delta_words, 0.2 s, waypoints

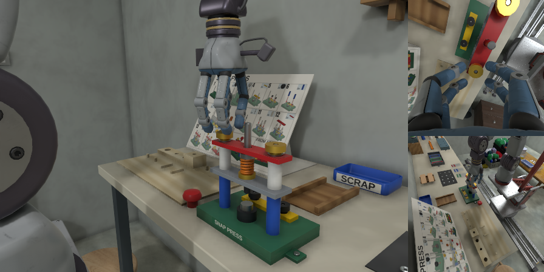R 35 97 526, 0 100 0, -50 0 -87, 34, tips 18 -25 147, 18 25 147, -18 25 146, -18 -25 146. Camera 1104, -1 22 97, 100 2 0

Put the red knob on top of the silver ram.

R left 14 up 21 away 11 ccw 4 open 4t500498500i500502500m500501500r500499500
